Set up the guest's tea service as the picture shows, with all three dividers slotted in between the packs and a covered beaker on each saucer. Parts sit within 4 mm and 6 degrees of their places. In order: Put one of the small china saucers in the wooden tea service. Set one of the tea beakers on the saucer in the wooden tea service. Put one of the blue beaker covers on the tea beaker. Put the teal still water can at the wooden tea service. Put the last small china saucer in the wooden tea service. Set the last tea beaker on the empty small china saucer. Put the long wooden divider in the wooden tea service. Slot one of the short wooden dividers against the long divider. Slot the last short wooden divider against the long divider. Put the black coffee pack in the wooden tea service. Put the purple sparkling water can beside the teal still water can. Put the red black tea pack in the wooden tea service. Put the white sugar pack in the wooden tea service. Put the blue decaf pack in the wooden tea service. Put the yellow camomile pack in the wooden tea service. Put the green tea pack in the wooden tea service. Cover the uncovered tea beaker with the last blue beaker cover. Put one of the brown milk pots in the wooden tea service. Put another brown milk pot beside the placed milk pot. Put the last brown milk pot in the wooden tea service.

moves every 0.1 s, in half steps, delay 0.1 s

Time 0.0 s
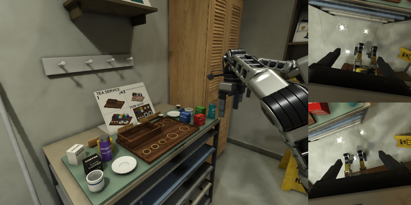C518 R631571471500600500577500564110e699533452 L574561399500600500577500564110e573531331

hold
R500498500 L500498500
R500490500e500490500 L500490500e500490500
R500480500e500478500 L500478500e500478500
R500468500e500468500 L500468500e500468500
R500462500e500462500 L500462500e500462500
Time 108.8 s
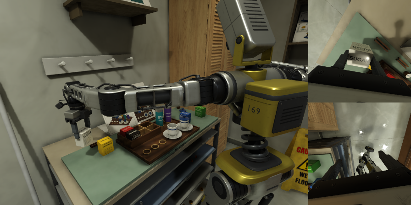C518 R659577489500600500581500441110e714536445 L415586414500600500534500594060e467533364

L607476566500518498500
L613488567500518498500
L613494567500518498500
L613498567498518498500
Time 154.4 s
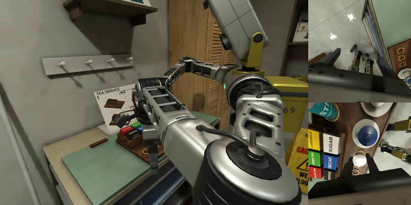C518 R509595439500600501595500469037e547521497 L494577349500600500489500599109e520534283

R488568475498504502500
R494538491
R498514498500502502500
hold
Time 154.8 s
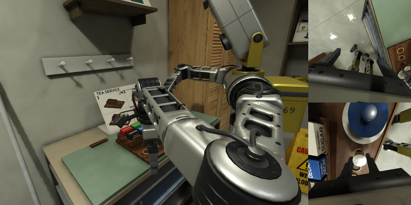C518 R506610433500600500594500466037e541530491 L494577350500600500489500599109e520534283

hold
hold
hold
R500512502
R500524502
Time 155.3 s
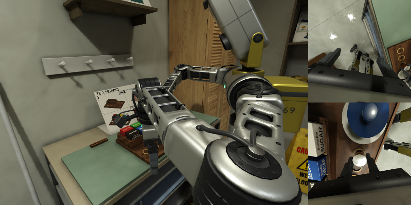C518 R506610433500600500594500465037e541530491 L494577350500600500489499599109e520534283

R500524502
R500514500
R500506500
hold
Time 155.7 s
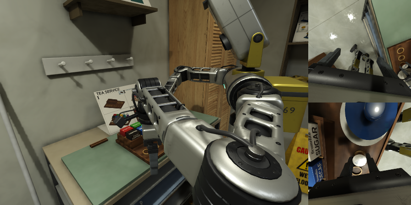C518 R506614433500600500594500465037e541532491 L494577350500600500489500599109e520534283

hold
R500500500500500500510
hold
hold
hold
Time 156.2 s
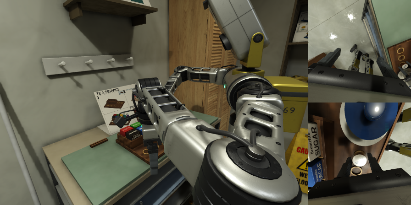C518 R506614433500600500594500465047e541532491 L494577350500600500489499599109e520534283

R500496500
R500474502
R500444508500504500500
R501418529500518500500e524450525
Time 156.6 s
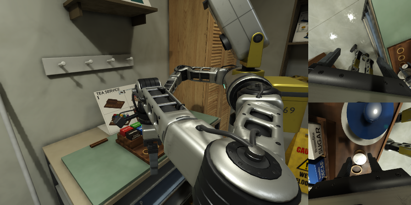C518 R506610433500600500594500465047e541531491 L494577350500600500489499599109e520534283

R502404555500534500500e541444541
R503408580500550498500e557446552
R502420594500560498500
R503434602500564500500
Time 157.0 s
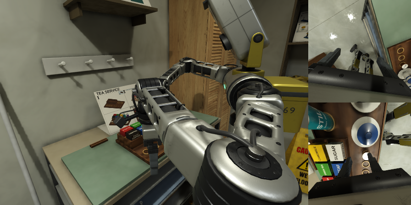C518 R507591446500600500580500440047e549520499 L494577350500600501489499599109e520534283

R504442607500566500500
R503454611500570500500
R502466615500572498500
R503482619500574498500
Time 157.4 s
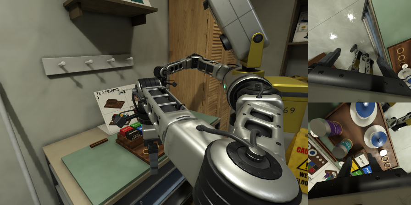C518 R507580469500600499541500409047e564516510 L494577350500600501489499599109e520534283

R503494619502574500500e550502524
R502512616502574500500e545508521
R502528615502572500500e533516517
R504554607500566498500e522526514
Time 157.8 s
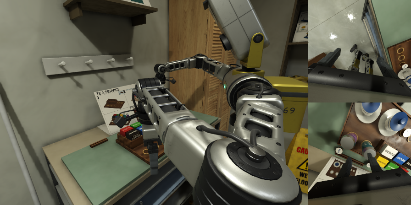C518 R508580494500600499487499401047e576517516 L494577349500600501489499599109e520534283

R501572598500560500500e512530511
R502590586502554500500
R502594574502548500500
R502580553500534500500
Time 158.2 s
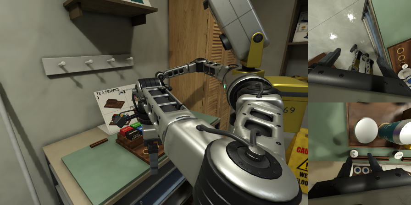C518 R509596515500600500446500416047e579523518 L494577350500600500489499599109e520534283

R499556535502520500500
R499530514502508500500
hold
R500500500
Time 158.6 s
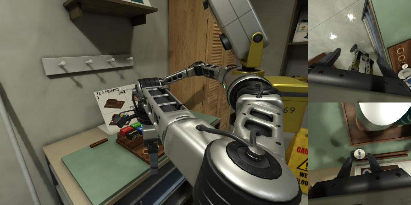C518 R509606521500600500435500424047e577529518 L494577350500600500489499599109e520534283

hold
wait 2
R500518500
R500538500
R500546498
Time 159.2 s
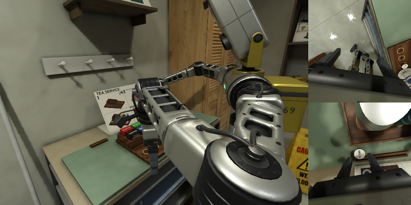C518 R509607521500600500435500424047e577529518 L494577349500600500489499599109e520534283

R500540498500500500497
R500526500
R500514502
R500506500500500500497
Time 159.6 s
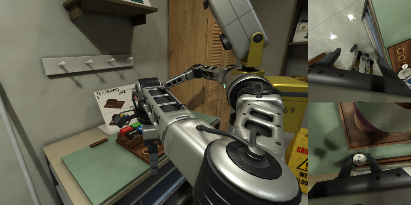C518 R509616521500600500435500424044e575533518 L494577350500600500489499599109e520534283

hold
R500498500500500500497
hold
R500500500500500500497
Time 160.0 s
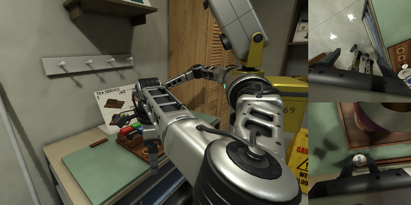C518 R509616521500600500435500424038e575533517 L494577350500600500489499599109e520534283

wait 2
R500496500
R500474498
R499446496
R499420485500498502500
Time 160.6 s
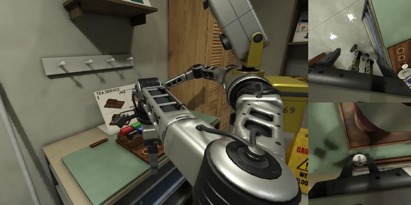C518 R509614521500600500435500424037e575532518 L494577350500600500489500599109e520534283

R496404471500494500500e514456501
R493394452500490500500e507452497
R492392435500486500500e499454494
R489402418500484500500e492460490
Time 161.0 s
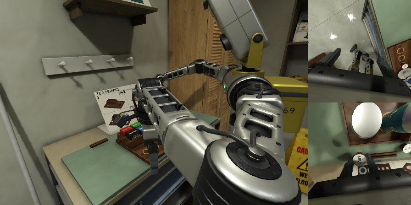C518 R508595515500600500438500421037e578524518 L494577350500600500489500599109e520534283

R488418404498480498500e477462483
R485444389498476498500e465468479
R483470379500476500500e456476475
R484494373500474500500e445482469
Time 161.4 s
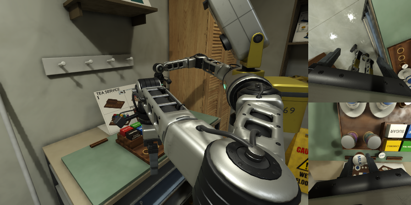C518 R505577495500600500451500413037e574516515 L494577350500600500489500599109e520534283

R484510371498474500500
R484526373498474500500
R483540377500474500500
R484552381500476500500
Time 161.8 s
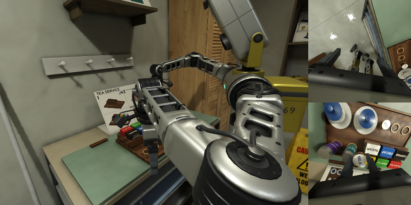C518 R502579468500600500468500405037e561514507 L494577350500600500489500599109e520534283

R486560385498478500500
R485564387498478500500e429526433
R485564389500476500500e433526426
R486568393500478502500e440532423
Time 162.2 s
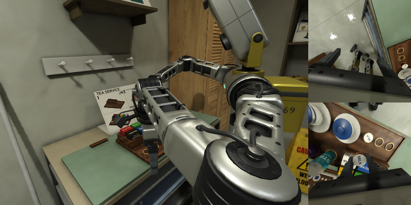C518 R499591443501600500485500401037e546518494 L494577350500600500489500599109e520534283

R488570404498480502500
R491566439498488502500
R497556475500494500500
R499532496
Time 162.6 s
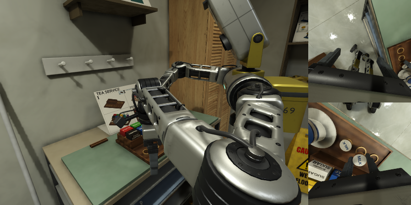C518 R496605423500600500499500400037e535526480 L494577349500600500489500599109e520534283

R500510500
hold
hold
hold
hold
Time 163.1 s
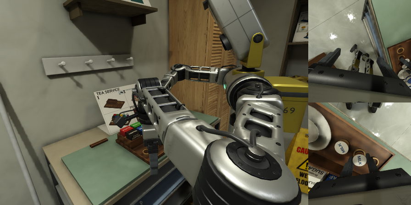C518 R496609423500600500500500400037e534528478 L494577350500600500489499599109e520534283

R500514502
R500526502
R500524502
R500512500
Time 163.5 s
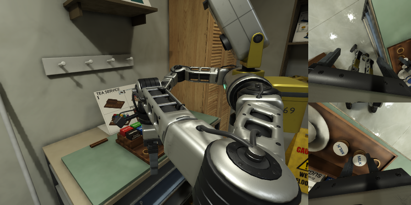C518 R496613423500600500500500400037e534530478 L494577350500600500489500599109e520534283

R500506500
hold
hold
R500502500500500500510
hold
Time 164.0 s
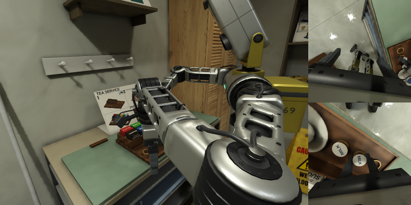C518 R496614423500600500499500400037e534531478 L494577349500600500489499599109e520534283

hold
hold
R500484500
R500454502
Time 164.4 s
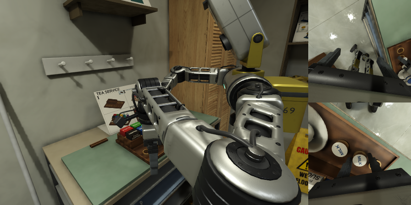C518 R496614423500600500499500400047e534531478 L494577350500600500489500599109e520534283

R492424519500508500500
R480406549500520500500
R470414580500534500500
R459438606500544500500
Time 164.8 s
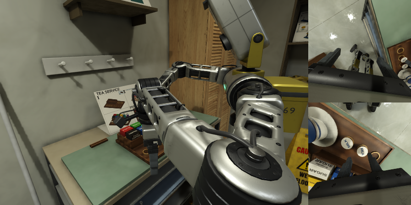C518 R494600428500600500493500400047e536524482 L494577349500600501489499599109e520534283

R454466621500548500500
R451486629500550500500
R451498629500552500500
R451504629500552500500
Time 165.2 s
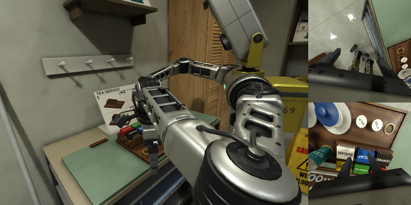C518 R485591452500600500460500408047e543521492 L494577350500600501489499599109e520534283

R454524621500548500500
R459554608502544500500
R468570583502534500500
R478568551502520500500
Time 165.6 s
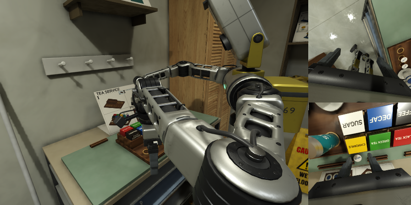C518 R475596478500600499430500429047e544527494 L494577350500600500489499599109e520534283

R489548524502510500500
R497522507
hold
hold
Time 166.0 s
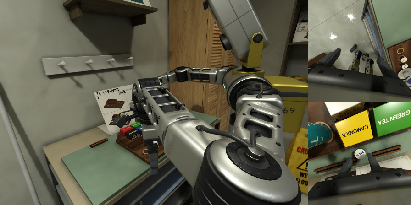C518 R472606486500600500423500436047e542534492 L494577350500600500489499599109e520534283

hold
hold
R498520498
R498540498
